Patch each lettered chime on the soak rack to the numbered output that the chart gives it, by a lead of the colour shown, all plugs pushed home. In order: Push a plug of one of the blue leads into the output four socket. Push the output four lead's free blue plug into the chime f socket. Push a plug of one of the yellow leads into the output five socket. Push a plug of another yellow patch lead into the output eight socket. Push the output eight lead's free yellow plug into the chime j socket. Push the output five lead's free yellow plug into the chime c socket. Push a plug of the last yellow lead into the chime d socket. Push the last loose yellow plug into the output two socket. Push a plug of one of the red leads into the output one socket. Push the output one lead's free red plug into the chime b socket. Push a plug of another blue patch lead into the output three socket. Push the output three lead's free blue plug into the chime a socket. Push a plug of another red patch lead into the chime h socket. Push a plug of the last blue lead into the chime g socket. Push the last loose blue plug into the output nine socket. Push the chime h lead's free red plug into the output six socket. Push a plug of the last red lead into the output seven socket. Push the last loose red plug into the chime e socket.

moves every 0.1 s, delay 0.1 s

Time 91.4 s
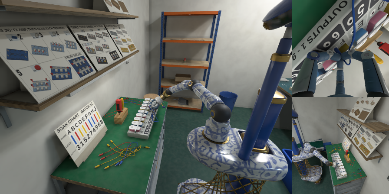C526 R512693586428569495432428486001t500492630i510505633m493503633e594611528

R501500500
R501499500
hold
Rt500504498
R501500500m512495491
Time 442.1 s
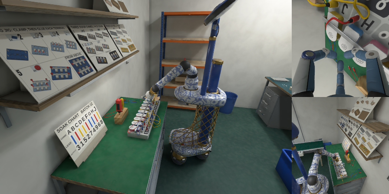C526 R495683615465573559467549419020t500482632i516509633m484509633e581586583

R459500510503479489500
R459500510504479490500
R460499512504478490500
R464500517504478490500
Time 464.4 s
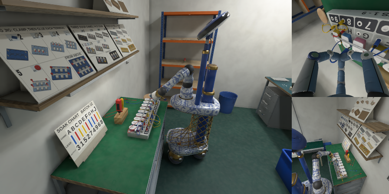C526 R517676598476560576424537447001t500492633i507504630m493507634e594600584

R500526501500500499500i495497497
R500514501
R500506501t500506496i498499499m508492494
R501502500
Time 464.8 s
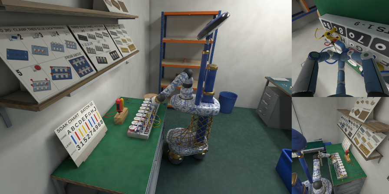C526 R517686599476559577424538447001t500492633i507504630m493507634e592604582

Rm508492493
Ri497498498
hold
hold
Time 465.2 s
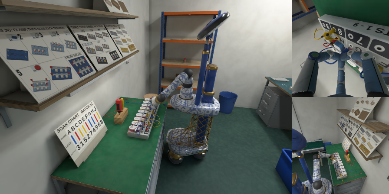C526 R517686599476560577424538447001t500492633i507504630m493507634e593604582

R498503502501499500500
R496506504502499500500
R495507504
R496506503
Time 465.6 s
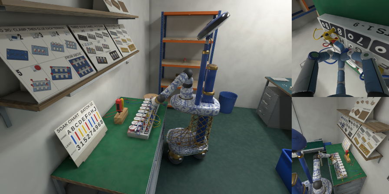C526 R516688600476558578425539447001t500492633i507504630m493507634e592605581

R497504503
R497503503
R497503503
R497503503
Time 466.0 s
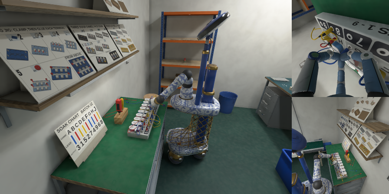C526 R515690601476558578425539447001t500492633i507504630m493507634e590606581

R498503502
R498502502
R499502501499500500500
R500502500497500500500t500508495i496498498m509492492
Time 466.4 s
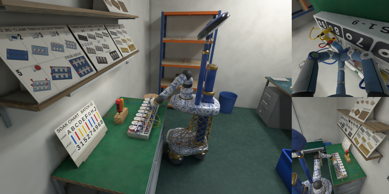C526 R514690602476558578425539447001t500492633i507503630m493507634e590607581

R502502498495500499500t500508494i495498497m510491491
R502502498494499498500t500509494i495497496
R502502498493499498500
R501502499493500498500i495497496
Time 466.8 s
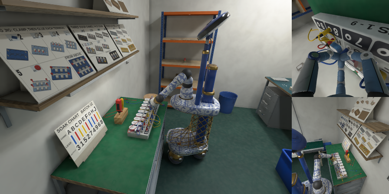C526 R514691601476564573426537444001t500492633i506503630m493507634e590603584

R501502499494500498500
R500502499496500498500
hold
hold
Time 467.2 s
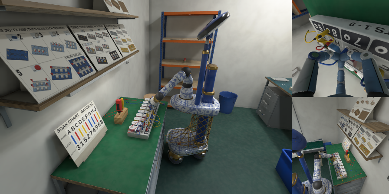C526 R515691601478569569426534442001t500492633i506503630m493507634e589601586

hold
R501503499
R501504499
R501505499
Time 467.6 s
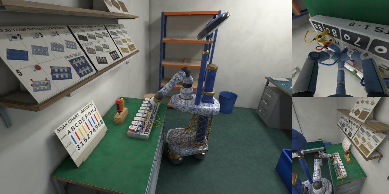C526 R515691601478569569426534442001t500492633i506503630m493507634e589601586

R501506499
R501507499
R501507500
R500505500
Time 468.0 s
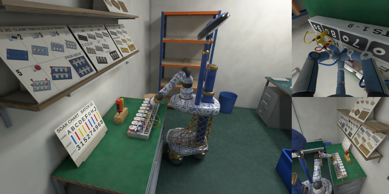C526 R515692601478569569426534442001t500492633i506503630m493506634e589601585

hold
R500502499
R501500499
R501499499
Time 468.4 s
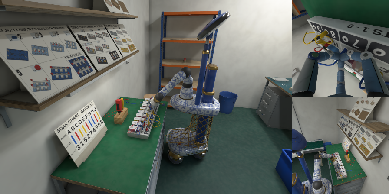C526 R515692601478569569426534442001t500492634i506503630m493506634e589601585

hold
R500499499
hold
hold
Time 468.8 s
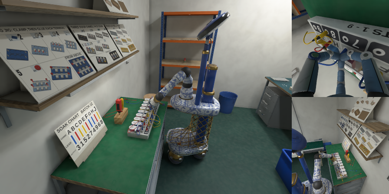C526 R515692601478569569426534442001t500492634i506504630m493507634e589601585

Rt500507494i496498497m510492491
Rt500500497i501501500m503496495
Rt500493500i507504502m495501498
Rt500490500i509505502m492502498
Rt500490500m491503499
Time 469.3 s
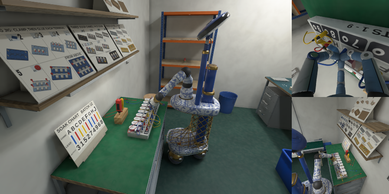C526 R515692600478569569427534442006t500488633i509505631m491507632e589601585

Rt500495499m494502500
hold
Rt500501500
R501495497
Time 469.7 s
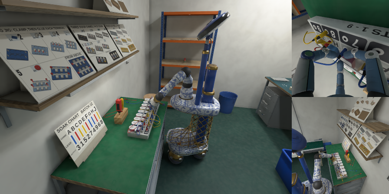C526 R515692600478569569427534442020t500481632i515509632m484509632e589601585

R502487491
R500475488499502502500m501500500
R494464492498505505500
R487461500495509510500
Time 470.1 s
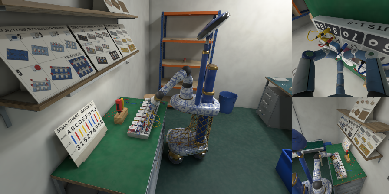C526 R514683597478570568424531443020t500482633i515509632m484509632e590598588

R482466509492514515500
R479473515490518519500e501491508
R477480518489520520500e500494505
R477485518488521521500
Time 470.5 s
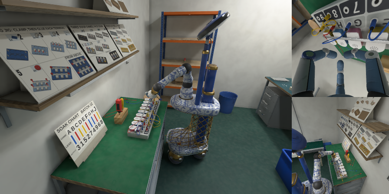C526 R506671602476573564408504461019t500482633i515509632m485509632e590594591

R476488519488521521500
R475490520488521520500
R474492520487521520500
R474494521487522520500
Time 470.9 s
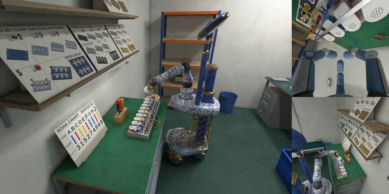C526 R496667609473577558404472493019t500482633i515509632m485509632e587593594

R475496521487522519500
R474497521487522518500
R474498521486522518500
R474500521486522518500
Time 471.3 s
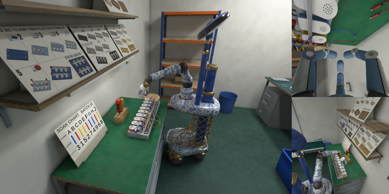C526 R484666619470580552422448535019t500482633i515509632m485509632e582594595

R474502521486522517500
R474503521486523517500
R475504521486523517500
R475507521486523516500
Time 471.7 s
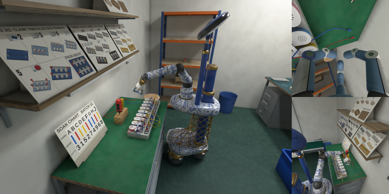C526 R474667626467582547448443564019t500482633i515509632m485509632e574597597

R475509521485523515500
R476511520485523515500
R477513519485523515500
R478517517485523514500
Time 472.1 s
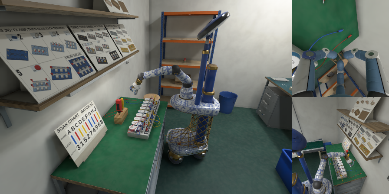C526 R464672635465584541486452587019t500482633i515509632m485509632e566602600

R479521517484523514500
R481525516486521512500
R483529515489517509500
R486530511492510506500
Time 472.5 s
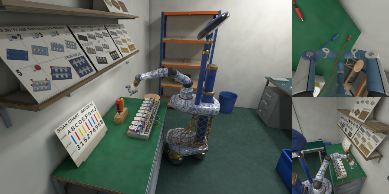C526 R455682641462585535520470593019t500482633i515509632m485509632e557608604

R492526506496504503500
R497517503499501501500
R499510500
R500505500
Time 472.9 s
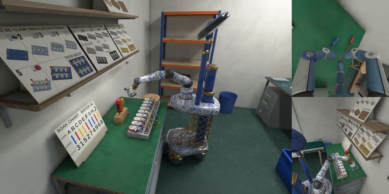C526 R453690643461586534525474593019t500482633i515509632m485509632e553612604

hold
hold
hold
R495510500500496500500e496506501
R490521500500492500500
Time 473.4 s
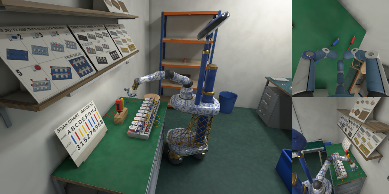C526 R453690643461586534524474594019t500482633i515509632m485509632e553613605

R487528501500489500500
R488528500500488500500
R492524500500491501500
R496520500499494501500
